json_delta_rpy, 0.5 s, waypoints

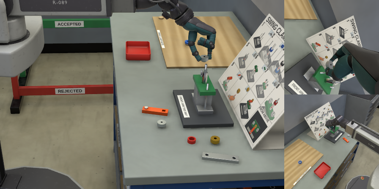R 714 -5 1021, 16 -35 -92, 94 33 3, 5, tips 16 29 122, 15 65 122, 7 32 70, -7 29 65, -16 31 57. Camera 589 -1377 1661, -5 86 -50, 100 7 3

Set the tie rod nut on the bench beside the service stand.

{"arm": {"position": {"x": -14.5, "y": 83.8, "z": -75.4}, "rotation": {"roll": -0.2, "pitch": -0.1, "yaw": -7.3}, "grip": 0.00, "thumb": {"thumb_x": 0.0, "thumb_y": 15.0, "thumb_z": -5.0}, "index": {"index_x": 2.0, "index_y": -15.0, "index_z": -3.0}, "middle": {"middle_x": -0.1, "middle_y": -0.5, "middle_z": 0.6}, "ring": {"ring_x": -0.2, "ring_y": 0.3, "ring_z": -1.4}, "little": {"little_x": 0.2, "little_y": -0.5, "little_z": 1.5}}}
